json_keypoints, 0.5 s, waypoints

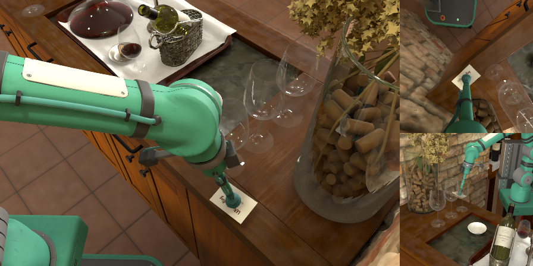R 176 -473 44, 6 -24 -97, 97 25 0, 0. Camera -121 -445 680, 59 6 -80, 3 -100 -5
{"arm": {"points": [168.6, -444.8, 159.9, 165.9, -475.5, 43.5, 185.3, -470.6, 43.5]}}

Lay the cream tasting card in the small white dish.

{"arm": {"points": [169.2, -427.5, 173.2, 167.0, -459.5, 57.1, 186.4, -454.6, 57.1]}}
